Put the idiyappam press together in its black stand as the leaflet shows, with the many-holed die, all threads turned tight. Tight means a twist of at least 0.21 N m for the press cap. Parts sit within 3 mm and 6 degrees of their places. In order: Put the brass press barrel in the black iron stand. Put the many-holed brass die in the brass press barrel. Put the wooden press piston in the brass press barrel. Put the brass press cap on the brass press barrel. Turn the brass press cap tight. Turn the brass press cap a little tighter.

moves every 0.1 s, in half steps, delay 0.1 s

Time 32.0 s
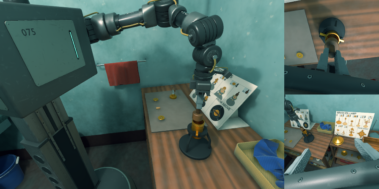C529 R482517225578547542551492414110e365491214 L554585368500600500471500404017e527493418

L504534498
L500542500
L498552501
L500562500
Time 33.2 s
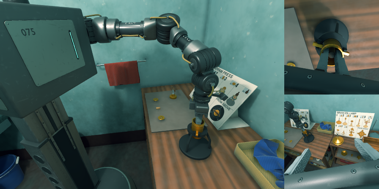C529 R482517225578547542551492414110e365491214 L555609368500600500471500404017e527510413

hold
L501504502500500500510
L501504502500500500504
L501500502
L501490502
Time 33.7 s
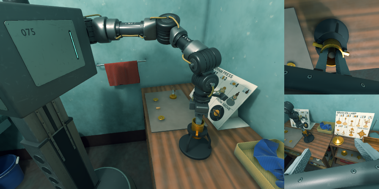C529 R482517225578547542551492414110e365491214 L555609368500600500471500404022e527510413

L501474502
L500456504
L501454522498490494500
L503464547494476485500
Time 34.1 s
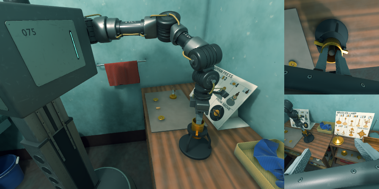C529 R482517225578547542551492414110e365491214 L555605368500600500471500404020e527507415

L505478572488464477500e503480618
Re500498500 L507486591484458472500e494488633
L506492600483456470500
L505498602483456470500
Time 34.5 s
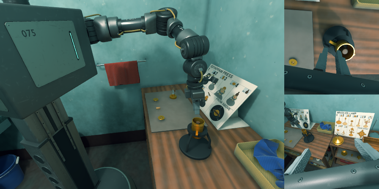C529 R482517225578547542551492414110e365492214 L556599381516599495493496400021e527502436

L504504605485454470500
L506502604485454470500
L506502604485456470500
L506506609484456468500e455518598
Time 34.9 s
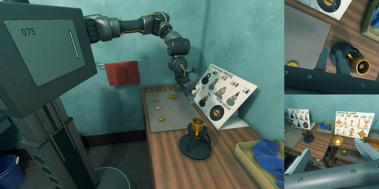C529 R482517225578547542551492414110e365491214 L557599402539592492523482404021e522505461

L503508617484452474500e450516591
L500510626485450485500
L498514632486448497500
L495520629485448506500
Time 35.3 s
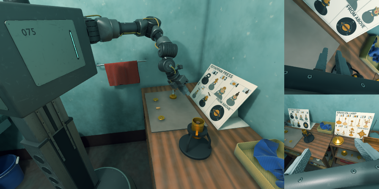C529 R482517225578547542551492414110e365491214 L558600426556583499549466420021e511509481

L493520621486450517500
L492522612485454526500
L491520606485456531500e471490530
L490522602483456531500e477490523
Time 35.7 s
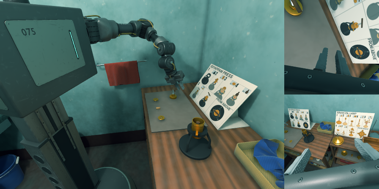C529 R482517225578547542551492414110e365491214 L556604452545589509577466446021e501510494

L489522601483454531500
L487526601483454531500
L490526594484456529500
L490526583487460525500
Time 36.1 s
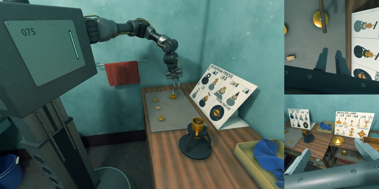C529 R482517225578547542551492414110e365491214 L554609473521597508596481479021e497509498

L493524569489466520500
L493522555490474517500
L496518537493480514500
L498514525497486508500
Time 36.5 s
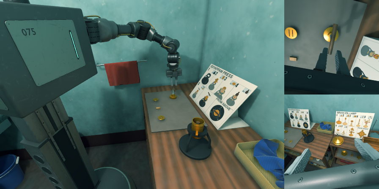C529 R482517225578547542551492414110e365491214 L552615488504600502600495504021e498512496

L499508513500492504500
L499502507
L498500501500500500500
hold
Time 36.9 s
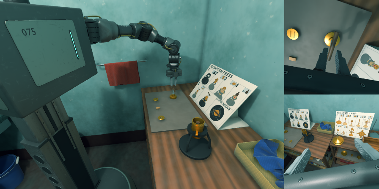C529 R482517225578547542551492414110e365491214 L552617492500600500599500511021e500514494

hold
L501508502500502500515
L501520502
L499536503500504500500
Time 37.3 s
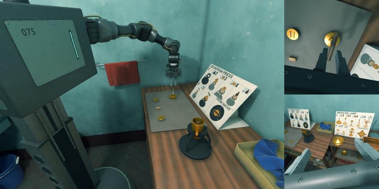C529 R482517225578547542551492414110e365491214 L552617492500600500599500511021e500514494

L499546503500506500500
L499546503500506500500
L501538502500504500500
L501526502
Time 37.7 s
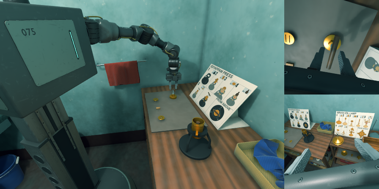C529 R482517225578547542551492414110e365491214 L552626492500600500600500507036e502519491

L500514500
L500506500
hold
hold
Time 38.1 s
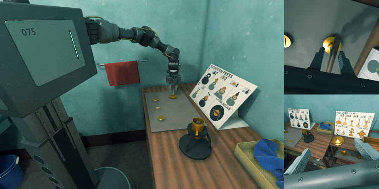C529 R482517225578547542551492414110e365491214 L552629492500600500600500507036e503522490

hold
L500498500500500500465
hold
hold
hold
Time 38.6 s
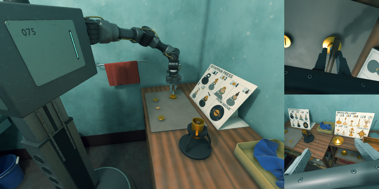C529 R482517225578547542551492414110e365491214 L552629492500600500600500507016e503522490

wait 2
L500496500
L500488500
L500472496
L500454489500502500500
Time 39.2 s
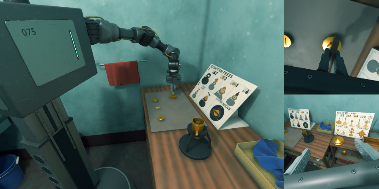C529 R482517225578547542551492414110e365491214 L552628492500600500600500507012e502521490

L499436477500504500500e492454517
L500426454500506500500
L500424430500506500500
L501426408498506501500
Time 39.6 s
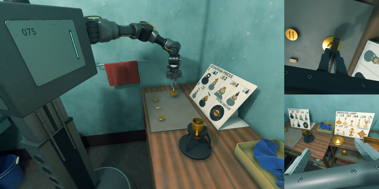C529 R482517225578547542551492414110e365491214 L552617487500600500600500504012e501513493

L501430393498506501500
L502436384501508502500
L502444379501508502500
Re500502500 L501448376498508501500e540474452
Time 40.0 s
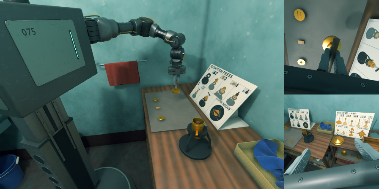C529 R482517225578547542551492414110e365491214 L552603467500600500600500500012e503507491

L501454376498508501500e543472442
L502456373500508500500e548464429
Re500496500 L502460373500506500500e545466424
L500464374500506500500e545468417
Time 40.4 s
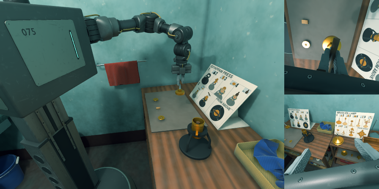C529 R482517225578547542551492414110e365491214 L553593441500600500600500494012e512501480

L502468373498508501500e543462407
L502472373498508501500e540468400
L502474373500506500500e534478398
L499476372500508500500e530488393
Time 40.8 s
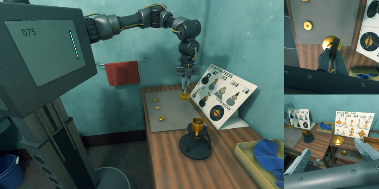C529 R482517225578547542551492414110e365491214 L553586415500600500599500489012e521494461

L501482371500508500500e524490389
L500486369498508501500e516482382
L501494376497506499500e509484380
L500498389499506498500
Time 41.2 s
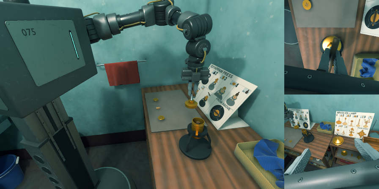C529 R482517225578547542551492414110e365491214 L553583388499600500599501484012e526491437

L501504406499506498500
L500510424
L500514445500502500500
L500510465500502500500
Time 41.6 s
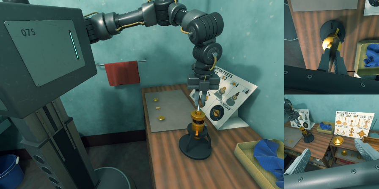C529 R482517224578547542551492414110e365491214 L553584368500600500598500480012e527492418

L501504482
L499500494
hold
hold
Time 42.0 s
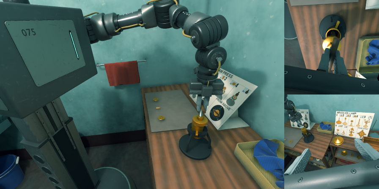C529 R482517225578547542551492414110e365491214 L554585362500600500598500479012e526493412

hold
L502500510500500500507
L503502518
L505502526
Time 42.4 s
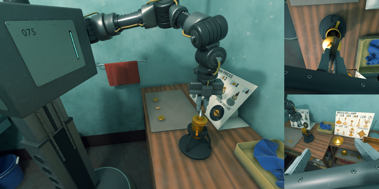C529 R482517225578547542551492414110e365491214 L554585363500600500598500479012e526493413

L506504528
L505506522
L501510508
L500510500
